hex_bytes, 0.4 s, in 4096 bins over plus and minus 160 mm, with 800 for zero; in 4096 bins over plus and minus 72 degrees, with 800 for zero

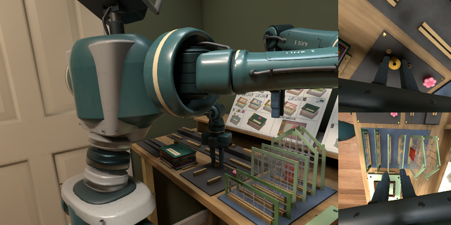R 302 150 615, 0 100 0, 70 0 71, 22. L 165 385 818, 0 100 0, 82 0 -57, 22. Base. Camera 409, -2 20 98, 100 7 0

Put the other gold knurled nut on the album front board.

800800800800800800CDA76F5E758F80C80962EFFF800800800
